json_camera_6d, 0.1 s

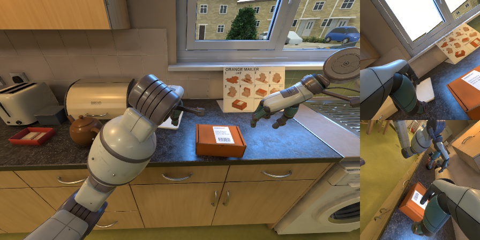R 325 17 529, 2 66 75, -100 -5 7, 38, tips 21 18 153, 21 99 154, 9 54 93. L -13 -26 542, 4 51 86, -8 86 -51, 38, tips 21 -18 153, 21 -98 155, 9 -54 93. Base. Head 0 34. Camera 488, 0 -83 -56
{"right": {"position": [0.325, 0.017, 0.529], "rotation": [-0.079, 0.747, -0.660, -0.997, -0.046, 0.068], "gripper": 0.038, "thumb": [0.021, 0.018, 0.153], "index": [0.021, 0.099, 0.154], "middle": [0.009, 0.054, 0.093]}, "left": {"position": [-0.013, -0.026, 0.542], "rotation": [0.996, 0.052, -0.074, -0.082, 0.857, -0.508], "gripper": 0.038, "thumb": [0.021, -0.018, 0.153], "index": [0.021, -0.098, 0.155], "middle": [0.009, -0.054, 0.093]}, "base": [0.000, 0.000, 0.000], "head": [-0.001, 0.593]}

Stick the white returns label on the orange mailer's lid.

{"right": {"position": [0.332, 0.015, 0.526], "rotation": [-0.077, 0.751, -0.656, -0.997, -0.041, 0.070], "gripper": 0.039, "thumb": [0.022, 0.017, 0.153], "index": [0.021, 0.098, 0.154], "middle": [0.008, 0.054, 0.092]}, "left": {"position": [-0.013, -0.026, 0.542], "rotation": [0.996, 0.053, -0.072, -0.082, 0.857, -0.508], "gripper": 0.038, "thumb": [0.022, -0.018, 0.153], "index": [0.021, -0.098, 0.155], "middle": [0.009, -0.054, 0.092]}, "base": [0.000, 0.000, 0.000], "head": [-0.003, 0.593]}
